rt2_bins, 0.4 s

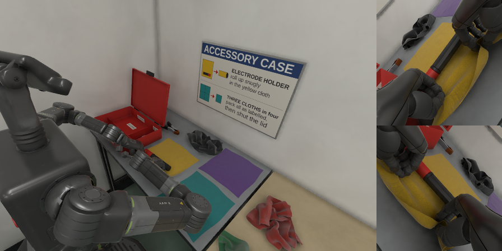R 385 6 814, 0 0 -100, 96 29 0, 0, tips 14 48 120, 21 53 124, 3 56 124, -13 51 122, -27 54 109. L 395 157 815, 1 0 -100, -92 40 -1, 0, tips 19 -54 118, 20 -60 126, 5 -50 122, -12 -52 122, -28 -54 109. Base. Camera -5 -537 1559, 64 54 -55, 67 -74 5

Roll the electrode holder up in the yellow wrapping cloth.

0 128 128 127 128 128 128 255 128 129 128 128 126 127 128 127 128 128 128 128 128 127 128 128 128 127 128 128 128 255 128 127 129 128 129 129 128 130 128 128 129 128 128 130 128 128 128 128
